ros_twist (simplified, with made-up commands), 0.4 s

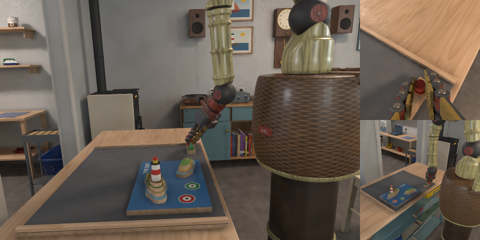R 352 -282 60, 19 -65 -74, -96 -27 0, 17. Base. Camera 789 678 368, -37 -91 -21, -92 38 -3

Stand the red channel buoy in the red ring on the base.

twist: {linear: {x: 0.000, y: 0.000, z: 0.009}, angular: {x: 0.00, y: 0.00, z: 0.00}}
gripper: {position: 0.008}
cmd_vel: {linear: {x: 0.000, y: 0.000}, angular: {z: 0.000}}
